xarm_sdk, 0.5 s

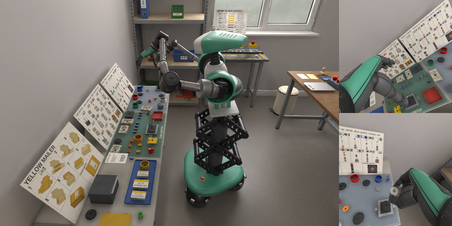R 475 -497 258, 19 33 -93, 88 -48 1, 10, tips 15 29 124, 15 64 125, 7 44 66, -10 42 59, -22 40 54. L 498 -9 421, 0 0 -100, -100 0 0, 96, tips 15 12 123, 21 -106 124, 4 -106 125, -13 -107 122, -28 -104 102. Base. Camera 264 1346 942, 6 -83 -55, -100 -6 -1
right.set_servo_cartesian([475.4, -497.3, 257.7, 179.4, -22.1, 61.7])
right.set_gripper_position(85)
right.move_thumb(14.9, 29.1, 124.0)
right.move_index(15.2, 63.7, 125.4)
right.move_middle(6.5, 43.7, 66.4)
right.move_ring(-10.4, 41.6, 59.1)
right.move_little(-21.6, 40.4, 53.6)
left.set_servo_cartesian([497.5, -9.0, 420.6, 180.0, -0.1, -90.0])
left.set_gripper_position(850)
left.move_thumb(15.1, 12.0, 123.1)
left.move_index(21.1, -105.7, 124.2)
left.move_middle(4.0, -106.3, 125.3)
left.move_ring(-12.5, -106.9, 121.6)
left.move_little(-28.1, -104.4, 102.2)
base.move(0.0, 0.0, 0.0)

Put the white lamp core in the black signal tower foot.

right.set_servo_cartesian([475.0, -497.2, 142.6, 179.4, -22.1, 61.7])
right.set_gripper_position(0)
right.move_thumb(15.9, 33.7, 123.1)
right.move_index(16.4, 59.0, 124.3)
right.move_middle(6.4, 43.7, 66.3)
right.move_ring(-9.7, 41.0, 59.7)
right.move_little(-20.4, 40.1, 54.5)
left.set_servo_cartesian([497.6, -9.1, 420.5, 180.0, -0.1, -90.0])
base.move(0.0, -0.1, 0.0)
